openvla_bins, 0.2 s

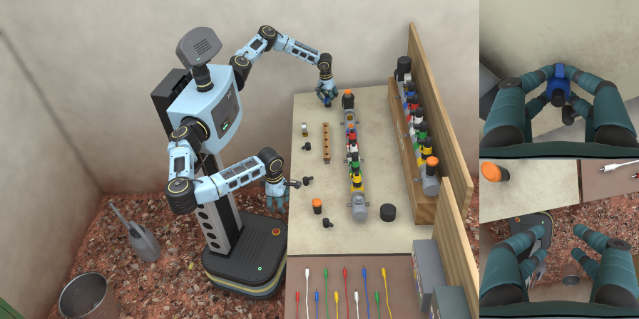R 143 159 1526, 20 72 67, -29 70 -66, 35, tips 18 -25 131, 19 26 131, -19 25 131, -19 -25 131. L 448 -306 2180, 20 72 67, -74 -34 58, 7, tips 18 12 130, 19 -12 130, -19 -13 130, -19 11 130. Base. Camera 1380, -20 -72 -67

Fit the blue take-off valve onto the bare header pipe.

128 128 128 128 128 128 79 128 128 128 128 128 128 128 128 128 128 128 128 117 137 95 133 146 145 0 128 128 128 128 128 128 128 128 128 128 129 129 128 128 128
